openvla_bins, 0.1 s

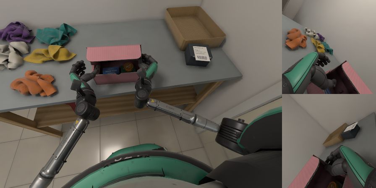R 3 -172 536, -46 -73 51, 89 -39 24, 0, tips 16 39 124, 21 52 124, 3 53 127, -12 52 122, -26 49 108. L -226 -125 502, 27 -76 58, 96 25 -12, 60, tips 15 -9 124, 21 -85 125, 4 -84 125, -12 -84 122, -28 -86 109. Base. Camera 1284, 2 -50 -86

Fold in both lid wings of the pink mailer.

128 128 128 128 128 128 0 128 128 128 128 128 128 128 128 128 128 128 128 128 128 128 122 132 122 128 128 128 162 128 128 128 128 128 128 128 128 128 128 128 128 128 128 128 128 128 128
